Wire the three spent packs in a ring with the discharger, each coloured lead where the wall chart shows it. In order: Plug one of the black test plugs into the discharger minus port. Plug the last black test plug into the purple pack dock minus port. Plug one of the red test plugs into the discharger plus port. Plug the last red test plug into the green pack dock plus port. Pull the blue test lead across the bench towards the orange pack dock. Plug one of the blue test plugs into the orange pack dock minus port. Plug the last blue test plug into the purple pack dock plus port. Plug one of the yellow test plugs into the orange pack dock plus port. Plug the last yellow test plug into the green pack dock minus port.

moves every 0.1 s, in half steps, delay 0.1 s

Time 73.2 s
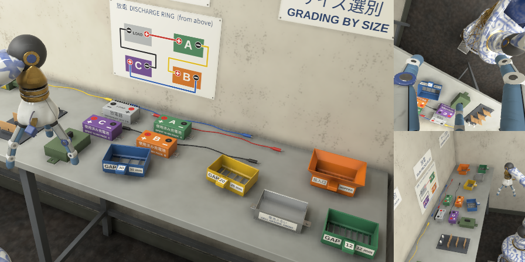C532 R416646447499600499406500533142t500418647i571541647m429541647e355624411

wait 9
R499500503
R496500509t500506500i495497500m505497500
R493500519t500512500i490494500m510494500
Rt500511500i490494500m510494500
Rt500509499i491495499m509495499
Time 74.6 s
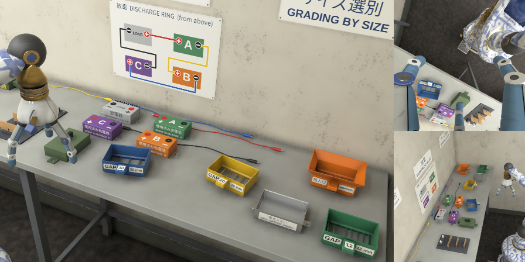C532 R415646449500600499406500533135t500425647i565538647m435538647e355624412

R500500500t500506500i491495500m509495500
Rt500505500i490495500m510495500
Rt500506500i490494500m510494500
R500496500t500507500i490494500m510494500
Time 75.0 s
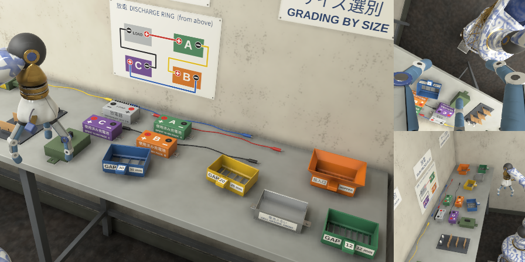C532 R415646450500600499406500533113t500434647i555532647m445532647e355624412

R500490500t500508500i490494500m510494500e500490500
R500480500t500508500i490494499m510494499e499478498
R500468500t500508500i490494494m510494494e499466498
R500456500t500508500i490494490m510494490e501460502
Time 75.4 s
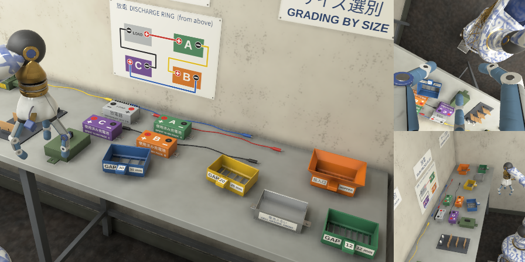C532 R415644450499600499406500533085t500444647i541524647m459524647e355622412

R500448500t500508500i489494488m511494488e503458508
R500450500t500511495i490494491m510494491e501458509
R500456500t500512491i490495495m510495495e499458503
R500460500t500512488i491495498m509495498e499458498
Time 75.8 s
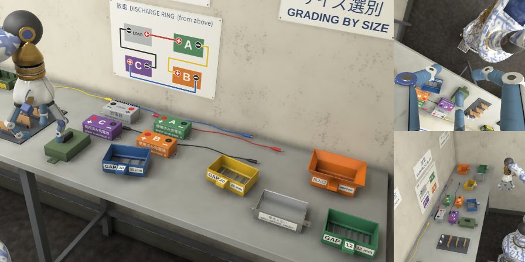C532 R415634450500600500406500533060t500453647i529517635m471517635e355613414

R500460500t500512491i495497500m505497500e501458497
R500458500t500509494i496497500m504497500e500458500
R500458500t500507498i497498500m503498500e501458502
R500458500t500505499e500458500
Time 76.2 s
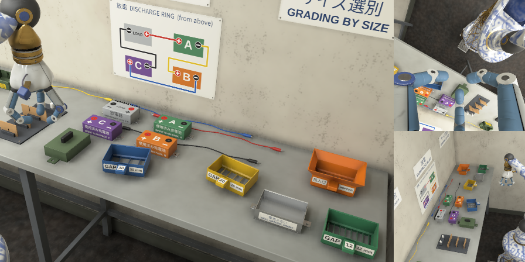C532 R415625450499600499406500533035t500470634i520512633m480512633e355604413

R500458500t500505500e500458500
R500458500t500506500e500458500
R500458500t500505498i495497497m505497497e500458500
R500460500t500510494i486492490m514492490e502458499
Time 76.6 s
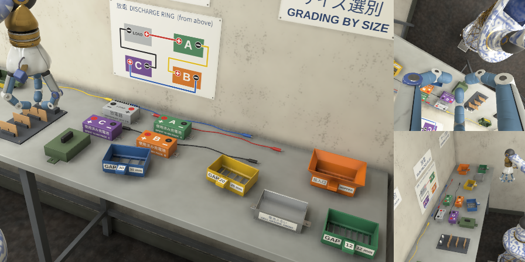C532 R415615450499600499406500533025t500478633i517510632m483510632e355595414

R500460500t500499500i499500500m501500500e500460500
R500460500t500499502i505503503m495503503e500460500
R500468500e500460493
R500478500e500466488
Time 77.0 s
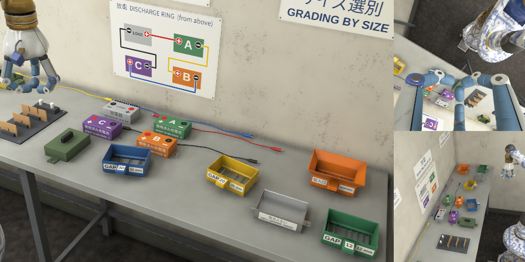C532 R415606450499600499406500533016t500481631i513507630m487507630e355586414

hold
hold
hold
hold
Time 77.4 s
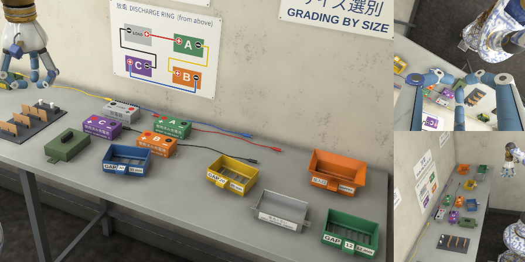C532 R414604450499600499406500533023t500481632i517510632m483510632e355581412

hold
B502498500
B508493499
R503500501 B516485498
B524477497
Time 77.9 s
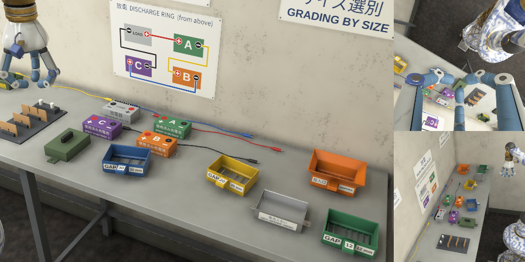C532 R416603450500600500406500533023t500481632i517510632m483510632e357582413

B531470496
B537465495
B542461494
B545458494
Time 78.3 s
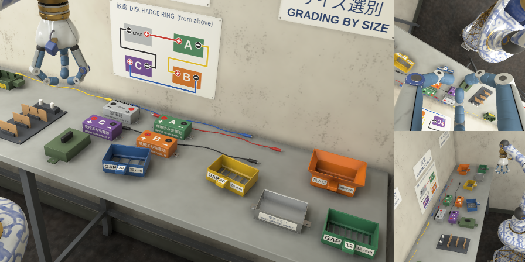C532 R432603457500600500406500535023t500481632i517510632m483510632e373582421

B546455494
B546456494
B545457493
B542459493
